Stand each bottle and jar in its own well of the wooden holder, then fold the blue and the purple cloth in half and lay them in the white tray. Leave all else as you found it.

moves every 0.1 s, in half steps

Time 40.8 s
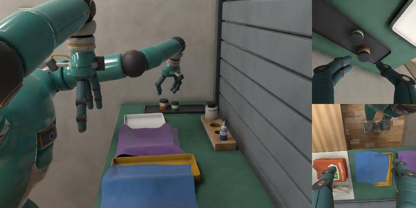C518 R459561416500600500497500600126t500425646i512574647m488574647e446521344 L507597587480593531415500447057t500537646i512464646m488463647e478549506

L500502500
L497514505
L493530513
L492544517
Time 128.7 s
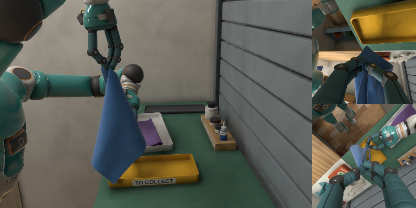C518 R468537440509600500560495580000t500495643i512506645m488505645e445502371 L469589451486556418599500483000t500507646i512497648m488495647e435581555

hold
hold
hold
hold
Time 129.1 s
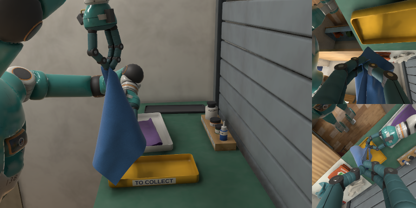C518 R468537440509600500560495580000t500495643i512506645m488505645e445502371 L469589451486556418599500483000t500507646i512497648m488495647e435581555

hold
hold
hold
hold
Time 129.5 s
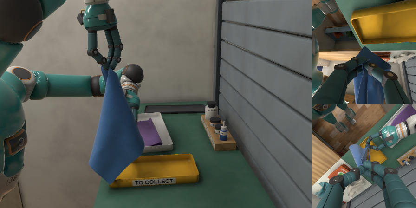C518 R468537440509600500560495580000t500495643i512506645m488505645e445502371 L469589451486556418599500483000t500507646i512497648m488495647e435581555

hold
hold
hold
hold
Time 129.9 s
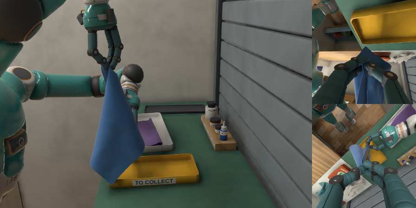C518 R468537440509600500560495580000t500495643i512506645m488505645e445502371 L469589451486556418599500483000t500507646i512497648m488495647e435581555

hold
hold
hold
hold
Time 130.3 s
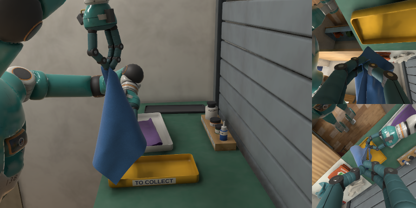C518 R468537440509600500560495580000t500495643i512506645m488505645e445502371 L469589451486556418599500483000t500507646i512497648m488495647e435581555

hold
R500500502504504501500 L499496512504498501500
R499500506507508504500 L496492526508496500500
R500502510509508504500 L496486538511496498500
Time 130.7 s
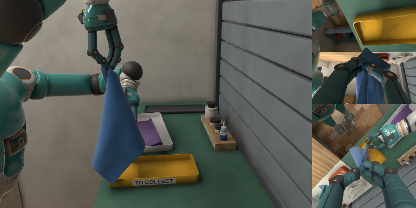C518 R468537441507600504562493578000t500495643i512506645m488505645e445503370 L469588454488559420599500485000t500507646i512497648m488495647e434579557

R501502513509510504500 L494484548511496498500
R501504516511512505500 L494482556513494499500e472464535
R500504520513512505500e513514499 L492480564515494499500e468458536
R499506524513512507500e520522500 L491472572515494497500
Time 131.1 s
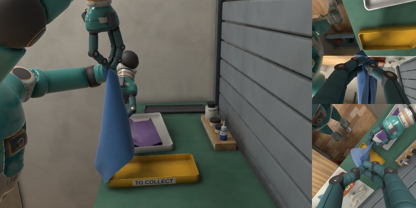C518 R468538445504599512569489571000t500495643i512506645m488505645e446505370 L468584467492567426599500490000t500507646i512497648m488495647e428572564

R500508527515514507500e516518501 L491466580515494497500
R501510531515516507500 L490462586516494499500
R499508533515516507500 L489458588516494499500
R499510534517516506500e514516501 L491452588517494498500
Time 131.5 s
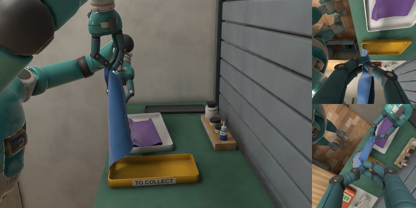C518 R468540452501597522577485561000t500495643i512506645m488505645e449507370 L466576486497575434600499495000t500507646i512497648m488495647e419562571

R500514537517516506500e522526503 L491448590517492498500
R502514539517516508500 L489444588519492498500
R501516543517516508500 L490444586519494498500
R498516545517516508500 L491442580519494498500
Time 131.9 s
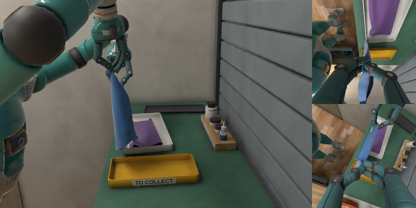C518 R468543461499594534585483550000t500495643i512506645m488505645e453512371 L464564505502583444600497500000t500507646i512497647m488495647e410553575

R500516547517516508500 L492442576519492498500e481462502
R500518547517516508500 L493446570519492498500e484464501
R500518547517516508500 L494450564519492498500
R500518547517516506500 L496456556516492499500
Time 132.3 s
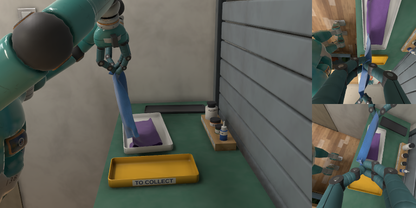C518 R468547472499589546591483537000t500495643i512506645m488505645e455514374 L463553520507590456600495505000t500507646i512497647m488495647e407546575

R500518545517516506500 L495464552516494499500
R498518545517514508500e506506510 L495476550517494498500e492480498
R498518545515514507500 L498486549517494498500e479474502
R498518545515514505500 L498500547515494497500e479482504
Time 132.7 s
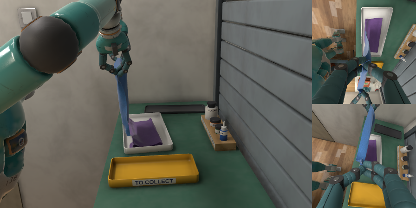C518 R468550482500583556596484525000t500495643i512506645m488505645e456516376 L462548531510594468599493509000t500507646i512497647m488495647e405541575

R501518541513514505500 L498512545515494499500
R502516539511512505500 L499516541515494499500
R500514537511510505500 L498514538513494499500
R499514533511510505500 L499512534511496498500
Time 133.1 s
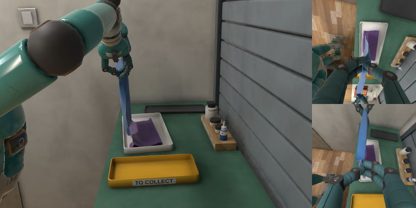C518 R468554490502578562598485515000t500495643i512506645m488505645e458518379 L462551540512597477599491513000t500506646i512498647m488495647e401541576

R498512526509508504500 L500510529509496498500
R499506516 L499506516
hold
L500500500502500500500
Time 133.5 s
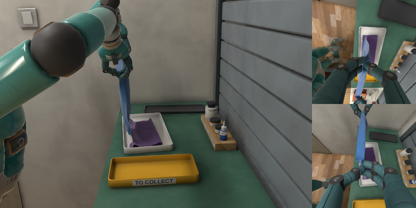C518 R467555493503576565598486512000t500495643i512506645m488505645e458519381 L462552543513597480599490514000t500506646i512498647m488495647e399541577

hold
hold
hold
hold
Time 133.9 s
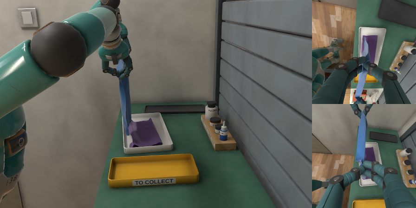C518 R467555493503576565598486512000t500495643i512506645m488505645e458519381 L462552543513597481599490514000t500506646i512498647m488495647e399541577

hold
hold
hold
R492504498 L490502498
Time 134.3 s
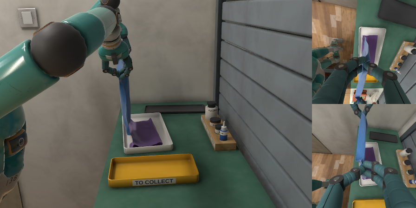C518 R467555493503576565598486512000t500495643i512506645m488505645e458519381 L462553543513597481599490514000t500506646i512498647m488495647e399541577

R482508498 L480506498
R474510496 L472506498500498500500
R470512496 L468506497
R474510496 L472506496
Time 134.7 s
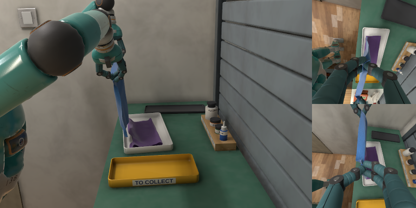C518 R462557492503576565598486512000t500495643i512506645m488505645e458518379 L456554542513597481598490514000t500506646i512498647m488495647e392539578

R480508498e495490497 L480506498
R490504500 L490504500
L496502499
hold
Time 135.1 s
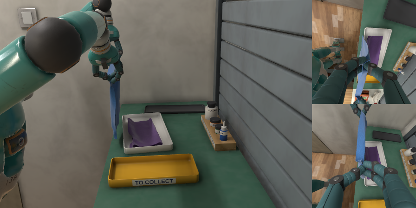C518 R460558492503576565598486512000t500495643i512506645m488505645e457517379 L454555542513597481598490514000t500506646i512498647m488495647e388538578

hold
hold
hold
R508516500 L510514502500500498500
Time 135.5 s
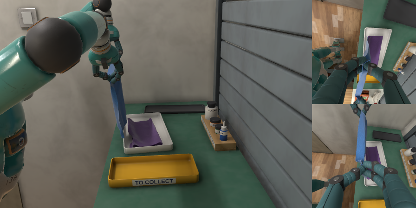C518 R460558492503576565598486512000t500495643i512506645m488505645e457517379 L454555542513597481598490514000t500506646i512498647m488495647e388538578

R520534502500502498500 L520532504501498496500
R532550505501504496500 L530550504499498494500
R540558507501504494500 L540560505499498494500
R552566507499504494500e512524509 L552566507502498492500
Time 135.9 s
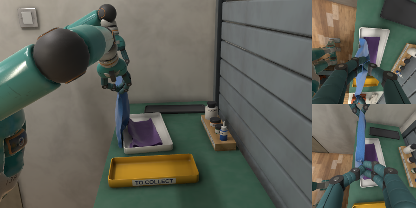C518 R467569493506576565598483510000t500495643i512506645m488505645e460521380 L461566543517597481598486516000t500506646i512498647m488495647e387539579

R562564507502506492500 L559566509502498492500
R568560509502506492500 L568562509502498490500
R572556509501506494500 L572558509502498490500
R574556510499506494500 L574556510502498490500
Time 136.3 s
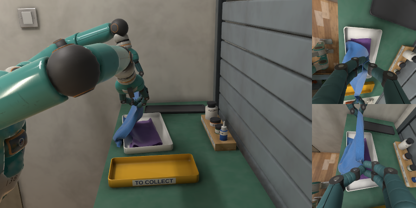C518 R482582495513575565598479506000t500495643i512506645m488505645e463529382 L476579545523596483596480517000t500506646i512498647m488495647e394544579

R574552510501506494500 L571554511502498492500e540528496
R566548508501506494500 L563548510500498492500e538522494
R558542506501506494500 L556540506502500492500e532524495
R544530505501504494500 L542532505501500494500e524516495
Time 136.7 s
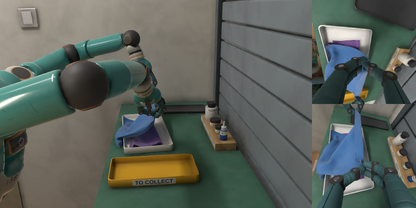C518 R496592497518574565597475502000t500495643i512506645m488505645e466536386 L489589547528594483595475517000t500506646i512498647m488495647e402550578

R530520502 L530520504501498496500e517512496
R514512501 L516510503
L504502499500500498500
R500498500500502498500 L500498500
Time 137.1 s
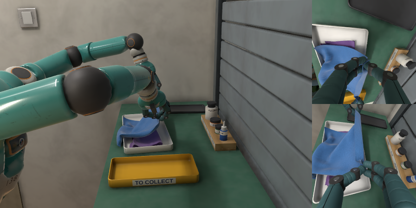C518 R499594497519574565596474501000t500495643i512506645m488505645e467539387 L493591547530594484595473518000t500506646i512498647m488495647e405552577

hold
hold
hold
hold
R490490500500498502500 L490490498500500502500
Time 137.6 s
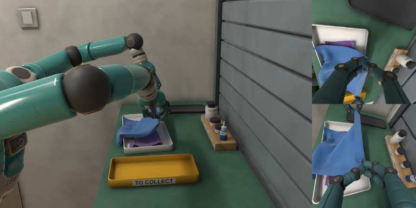C518 R498594497520573565596473501000t500495643i512506645m488505645e467539387 L492591547530594484595473518000t500506646i512498647m488495647e405552577

R480478498 L480478498
R470466496499496504500e492472490 L470466496499500504500
R460456495499496504500e490468488 L460458493499502506500
R452448494499496506500e490470488 L452448494498502508500
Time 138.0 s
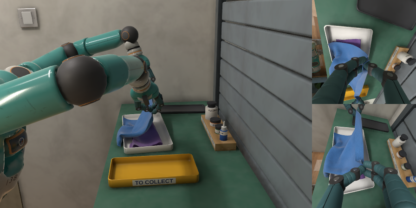C518 R491586496516574565597476504000t500495643i512506645m488505645e465534386 L485583546526595483596476517000t500506646i512498647m488495647e401548578

R448442493498494508500e489470485 L448442493498502508500
R448440493498494508500e487468485 L448438493498502508500
R450440495499494506500e486468489 L452440494498502508500
R456446495499496506500 L458446495500502508500
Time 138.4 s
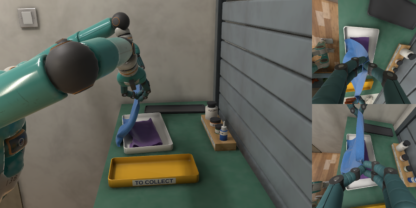C518 R482575495511575565598480507000t500495643i512506645m488505645e463527383 L475572545522596482597481516000t500506646i512498647m488495647e397544578

R464450496499496506500 L464450494500502508500
R468452495499496504500 L470450496498500508500
R470452496501496504500 L470452496498500508500
R472452496501496504500 L472452496499502506500
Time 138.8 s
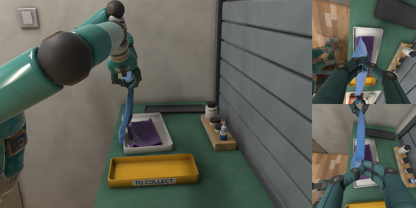C518 R473563494506576565598484510000t500495643i512506645m488505645e460523381 L467560544516597481598487515000t500506646i512498647m488495647e398542577

R474456496499496506500 L474454496499502506500
R480464498499496504500 L480464498
R486476499500496502500e494486501 L486476497500500502500
R492486500 L494488499500500502500
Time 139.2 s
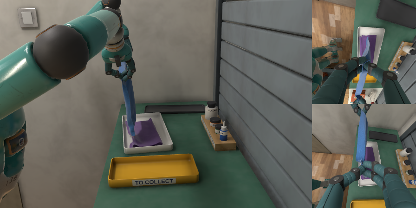C518 R469556493502576565598486513000t500495643i512506645m488505645e459520381 L463553543514597481598489515000t500506646i512498647m488495647e399540576

hold
hold
hold
hold
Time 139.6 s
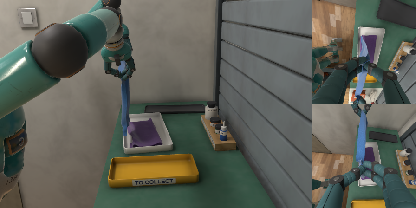C518 R469556493502576565598486513000t500495643i512506645m488505645e459519381 L463553544513597481598490515000t500506646i512498647m488495647e399540576

hold
hold
hold
hold
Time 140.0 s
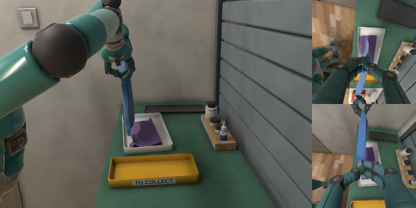C518 R469556493502576565598486513000t500495643i512506645m488505645e459519381 L463553544513597481598490515000t500506646i512498647m488495647e399540576

hold
hold
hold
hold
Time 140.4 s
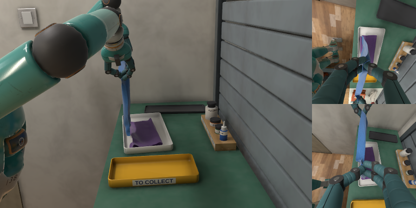C518 R469556493502576565598486513000t500495643i512506645m488505645e459519381 L463553543513597481598490515000t500506646i512498647m488495647e399540576

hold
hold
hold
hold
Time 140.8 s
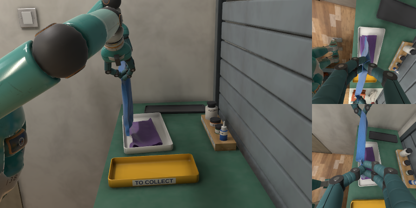C518 R469556493502576565598486513000t500495643i512506645m488505645e459519381 L463553543513597481598490515000t500506646i512498647m488495647e399540576

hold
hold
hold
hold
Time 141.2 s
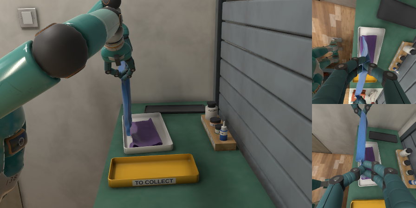C518 R469556493502576565598486513000t500495643i512506645m488505645e459519381 L463553544513597481598490515000t500506646i512498647m488495647e399540576

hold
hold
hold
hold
